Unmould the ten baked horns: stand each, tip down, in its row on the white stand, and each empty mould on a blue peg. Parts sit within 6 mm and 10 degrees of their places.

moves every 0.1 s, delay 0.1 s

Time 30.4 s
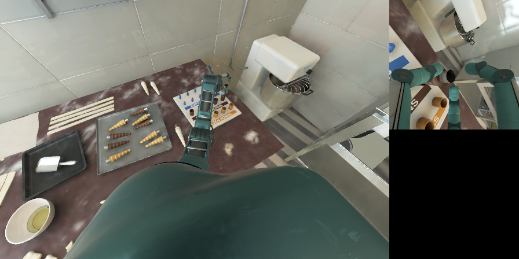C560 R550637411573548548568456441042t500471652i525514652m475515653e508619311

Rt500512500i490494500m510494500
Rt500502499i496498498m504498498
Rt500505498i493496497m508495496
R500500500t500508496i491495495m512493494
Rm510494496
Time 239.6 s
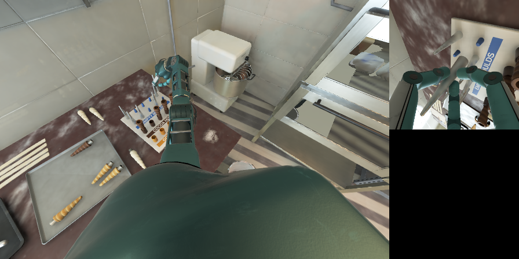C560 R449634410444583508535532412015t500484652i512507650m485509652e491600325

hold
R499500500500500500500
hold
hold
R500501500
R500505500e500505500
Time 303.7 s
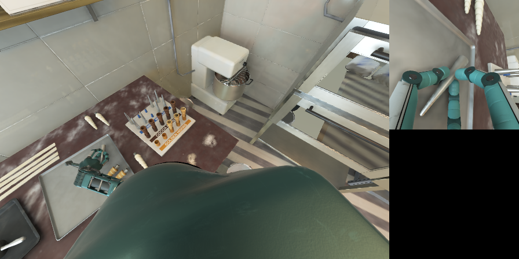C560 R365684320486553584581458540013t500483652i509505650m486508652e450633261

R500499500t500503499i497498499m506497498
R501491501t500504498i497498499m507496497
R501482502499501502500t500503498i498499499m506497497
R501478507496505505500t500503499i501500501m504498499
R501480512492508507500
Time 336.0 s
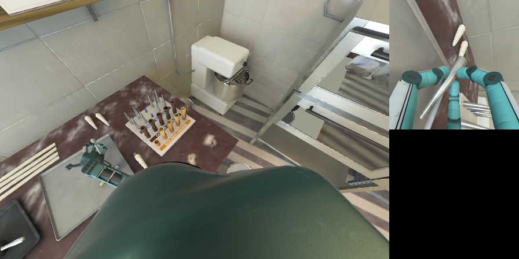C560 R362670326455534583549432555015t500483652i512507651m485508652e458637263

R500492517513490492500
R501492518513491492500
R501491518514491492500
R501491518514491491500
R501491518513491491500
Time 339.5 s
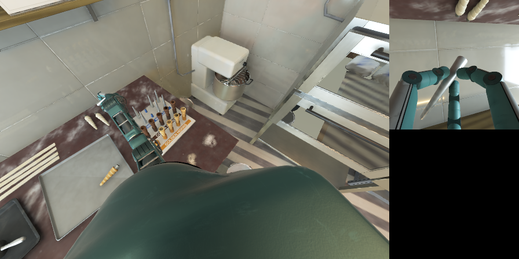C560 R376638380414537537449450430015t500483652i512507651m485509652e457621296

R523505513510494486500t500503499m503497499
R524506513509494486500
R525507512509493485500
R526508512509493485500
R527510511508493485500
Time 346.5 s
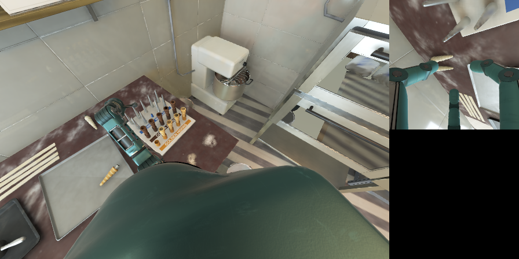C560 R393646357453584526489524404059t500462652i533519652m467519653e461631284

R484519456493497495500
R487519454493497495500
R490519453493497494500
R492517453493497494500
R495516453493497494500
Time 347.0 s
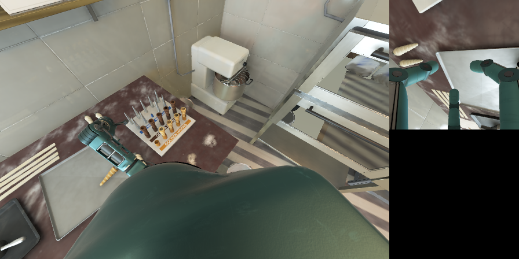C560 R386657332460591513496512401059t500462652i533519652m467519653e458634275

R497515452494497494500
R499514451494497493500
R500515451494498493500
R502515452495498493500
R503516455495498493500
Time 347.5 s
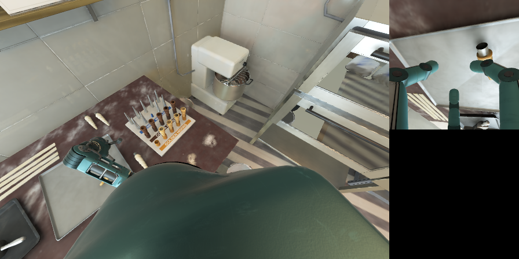C560 R386665306471596502501502400059t500462652i533519652m467519653e458637265

R503516461495498492500
R502512473496499494500
R501506488
hold
hold
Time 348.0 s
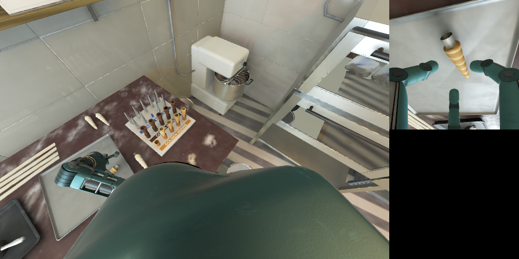C560 R387671291480598496504496400059t500462652i533519652m467519653e458638259

hold
R501509502
R501518504
R501522504
R500520502
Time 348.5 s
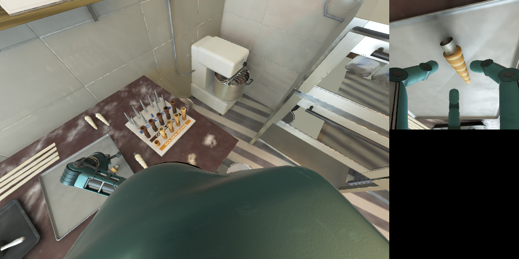C560 R387676292480598495504496400059t500462652i533519652m467519653e459639259

R499518501
R499515501t500503500i498499500m503498500
R500510500t500505500i496498500m505497500
R501504499t500505500
R502501499t500501500i499499500m501500500
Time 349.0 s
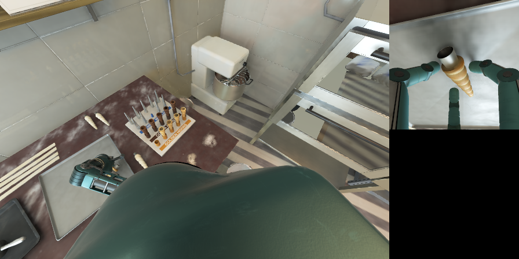C560 R387683293480598495504496400052t500466652i530518652m471517653e461639259

Rt500504499i495497499m505497498
R501501500t500507498i491495498m509495497
R500501500i493496498
Rt500507498i492495497m508495497
Ri492495497m507496498
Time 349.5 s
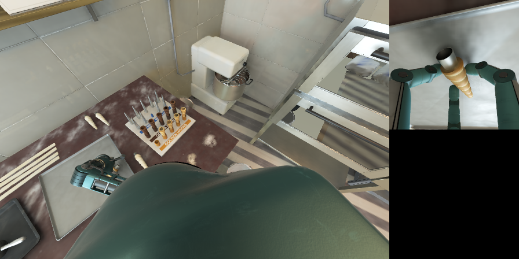C560 R388684293480598495504496400038t500472651i525514651m478513651e462640259

Rt500506499i490494497m507496498
Rt500504499
hold
Ri490494496
R500498500
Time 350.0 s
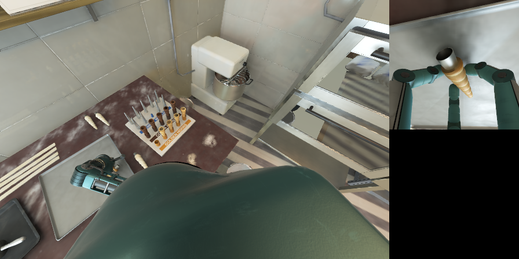C560 R388684293480598495504496400034t500475651i524514651m480512650e462640259

R500489500m506498498
R500478501501500499500m506498498
R502473506505500499500m506498498
R506473512509501500500m506498498
R510476520513502500500m506498498
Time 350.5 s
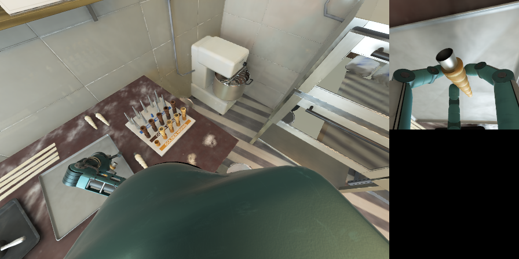C560 R388675294481598500503501400033t500476651i524514651m480512650e460639259

R514479526516503499500m506498498
R518482530517503497500m506499498
R521484532517504496500m507499498
R522487531517504496500m507499498
R524490528517503495500m507499498
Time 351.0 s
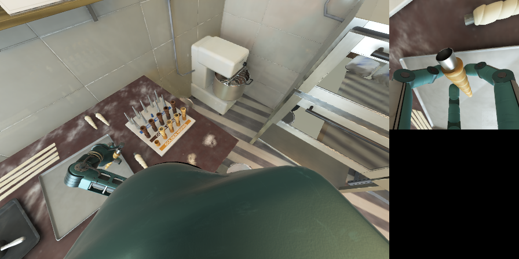C560 R397664310485594529498529404033t500476651i524514651m480512651e463640258

R526491526517503493500m507499498
R527492523516503492500m507499498
R527493520516503491500m507500497
R528493518515503490500m507500497
R528493516514503489500m507500498
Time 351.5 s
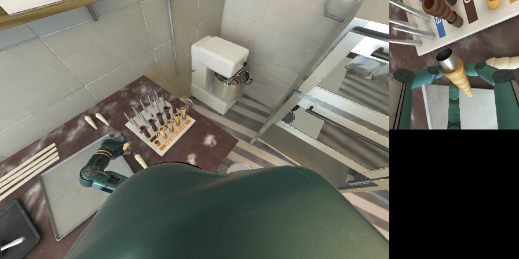C560 R412660324500582557500557418033t500476650i524514651m480512650e470643257

R528494514514503488500m507500498
R527494512513502487500m507500498
R527494510512502487500t500502500i490494496m507500498
R526494508512502486500m507500498
R525494507512502486500m507500498
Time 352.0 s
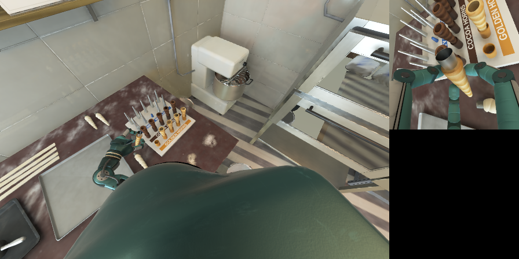C560 R427656331520565574512573433033t500476651i524514651m480512650e478645255

R524494506511502486500m507500498
R523494504510501485500i489494495m507501498
R521495503509501484500m507501498
R519497503509501485500m507501498
R515500502508501487500i490495496m507501498
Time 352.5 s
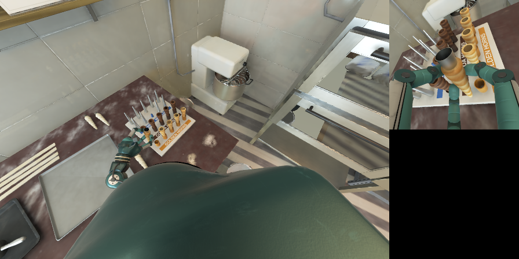C560 R440652334536541583532579447033t500476651i523513651m480512650e485647252

R512503501507501488500m507501498
R506502501504500493500m507501498
Rm507501498
R500500500500500500500m507501498
Rm507501498
Rm507501498
R501503499m507501498
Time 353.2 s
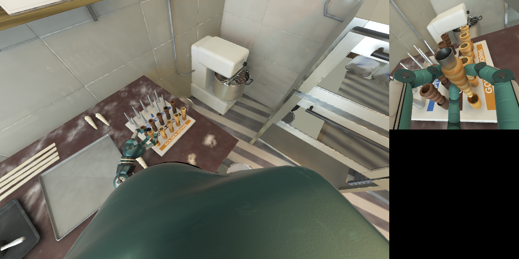C560 R444652334542529586542578453033t500476651i523513651m480512650e489647251

R501507499m507501498
R501512500501500499500m507502498
R500517500m507502498
R500522500500500500500m507502498
R500524500i490494496m507502498
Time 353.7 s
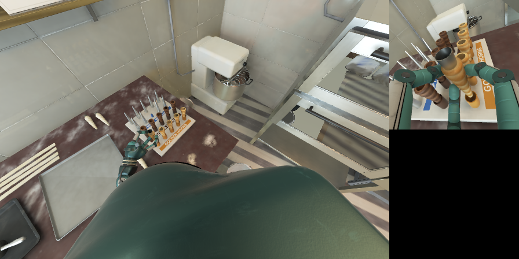C560 R445657334542528586543578454033t500476651i523513651m480512650e488647251

R500520500m507502498
R500513500m507502498
R500506500t501502499m507502498
Rm507502498
Rm507502498
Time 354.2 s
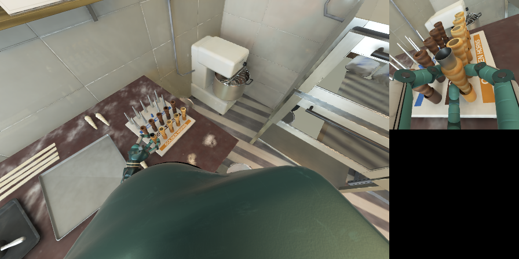C560 R445666334542528586542578454033t500476651i523513651m480512650e487647252

Rm507502499
Rt500501500i492496497m505501499
Ri497499499m502500500
Rt500499500i501500500m500500499
Rt500499500m499501500
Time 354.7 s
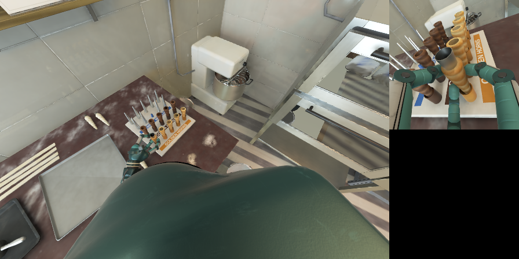C560 R445666334542528586542578454034t500475651i524514651m480512651e487647252

Rt500498500i501501500m498501500
Rt500497500i501501500m497501500
Rt500493500i505503500m493504500
Rt500492501i507504501m491505501
Ri505503501
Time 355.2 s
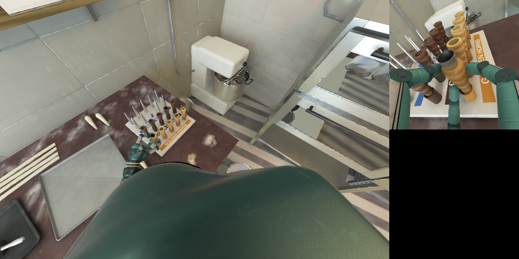C560 R445666334542528586542578454045t500469651i528516651m475515651e487647252

Rt500496501i502501501
R499499499m498501501
R495492492
R491484484500500501500t500503500i498499500m501499501
R492478481500499504500t500505500i495497500m504498500
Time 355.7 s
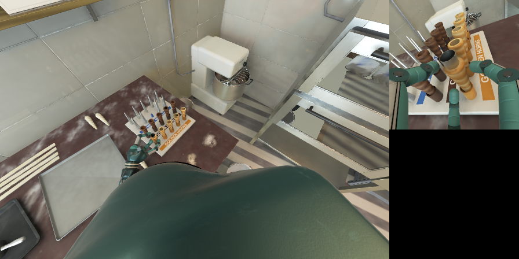C560 R442662331542529586542578454055t500465652i531518653m469518652e487647251

R496475483500498507500t500505500
R502475490500497512500t500504500i496497500m504497500
R506477496499497516500t500503499i496498499m504498499
R507480501500498518500t500501500i499499500m501499500
R507484504501498518500t500502499i497498499m502499499
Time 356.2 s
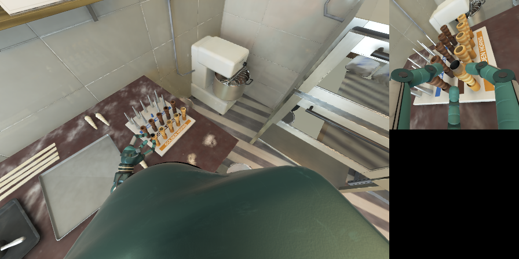C560 R443651326531537588527585454042t500471652i525515652m474515652e492648249

R507489504500498518500t500505499i494496498m506497498
R506494503499498518500t500499500i501500500m500500501
R505503504498498517500t500498501
R505511507497498515500
R504512512498498510500
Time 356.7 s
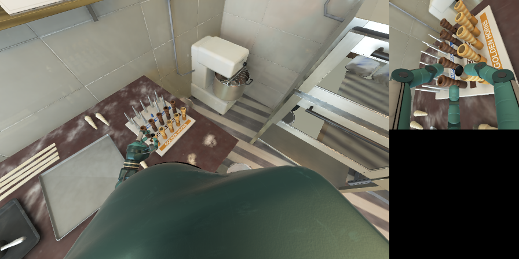C560 R445649328514546587500588453041t500471652i524514652m475514653e498648247

R503509516499499505500
R501505511
R500502504
hold
hold
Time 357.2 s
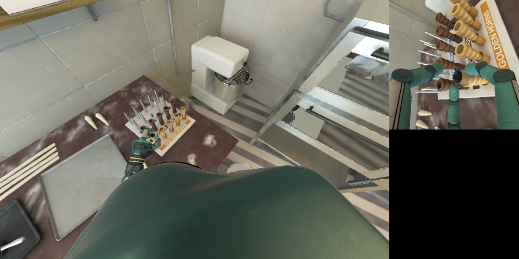C560 R446652333509549587495587452042t500471652i525515652m475515653e499648247

R501500502t500502500i498499500m503498499
R502501504t500508500i494496500m508495499
Rt500512500i490494500m510494500
R500501501t500503500i498499500m501499500
Rt500504498i495497498m505497498
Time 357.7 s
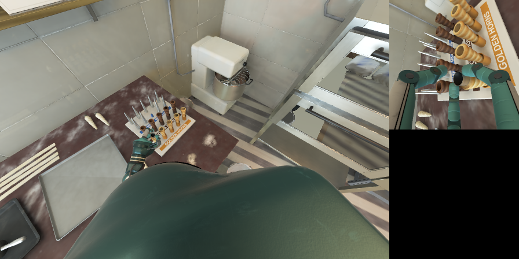C560 R447653334510549587495587452026t500480652i519511653m481511653e499648247

R500500500t500505497i492495496m509495495
Rt500507497i490494495m511494495
hold
hold
R500490500i491495496
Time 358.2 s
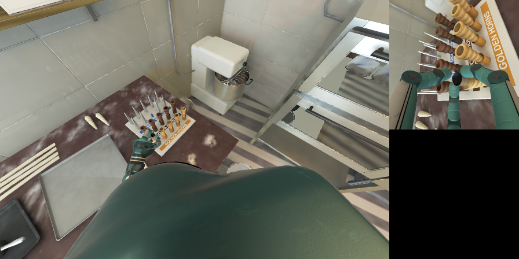C560 R447653334510549587495587452019t500486649i518510651m483510651e499648247

R500478500
R500465500
R500455500
R500449500
R498450500
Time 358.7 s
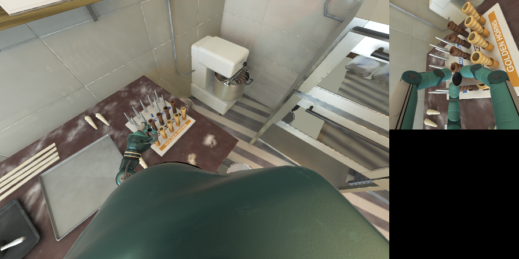C560 R447636334509549587495587452019t500486649i518510651m483510651e496648248

R489459497500498500500
R478473494499495501500
R467494490497492501500
R460512487495491500500
R458522484494490500500
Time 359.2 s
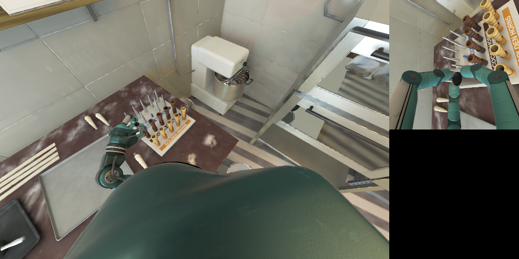C560 R436623331502552586498586448019t500486649i518510651m483510651e485647253

R459526482494490500500
R461527480494490499500
R462526477493490499500
R464525474493490499500
R465525472493490499500
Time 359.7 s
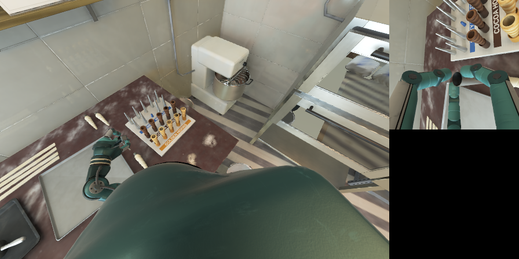C560 R414637320488561578509579440019t500486649i518510651m483510651e480646252

R467524469493490499500
R468523467493491498500
R469523466493491498500
R470523466493491498500
R472523472493492498500
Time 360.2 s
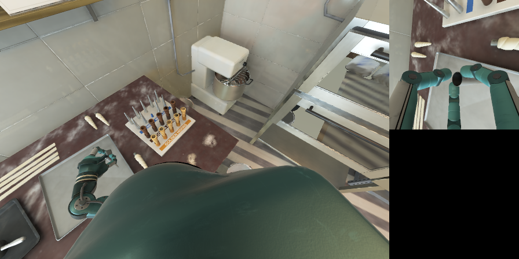C560 R396650302478571567523571433019t500486649i518510651m483510651e475645249

R474523481493493498500
R480520496494495498500
R486516510494498498500
R490515520493499497500
R491516523492500497500
